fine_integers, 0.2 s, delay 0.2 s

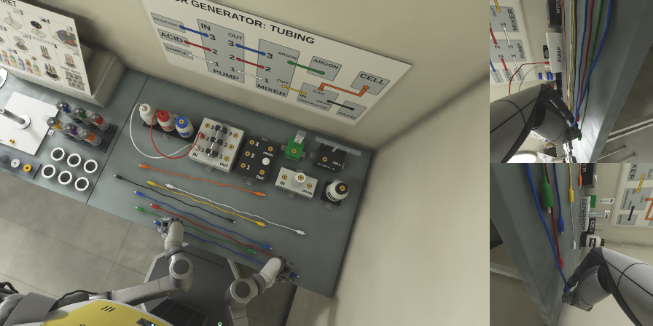R 315 -364 40, 0 -82 -58, 100 0 0, 1, tips 16 35 135, 19 57 136, 7 48 68, -11 46 61. L 308 148 40, 0 82 -57, -100 0 0, 0, tips 17 -39 135, 17 -62 136, 7 -49 68, -11 -47 60. Base. Camera 372 -164 1231, 22 8 -97, 35 -94 0
31509,-36364,4002,16428,16500,-8496,136,1588,3499,13527,1921,5728,13614,696,4781,6821,-1082,4568,6066,30814,14777,4014,-16461,16422,8563,41,1653,-3860,13470,1713,-6164,13567,699,-4877,6753,-1073,-4686,6007,0,0,0

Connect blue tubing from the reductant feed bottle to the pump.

32105,-35507,7361,16637,16891,-8052,0,1849,5258,13021,2026,4479,13187,697,4830,6768,-1079,4563,6061,31341,14935,7550,-16754,16841,8105,59,1767,-5229,13035,1912,-4933,13203,694,-4875,6737,-1072,-4627,6018,8,18,3
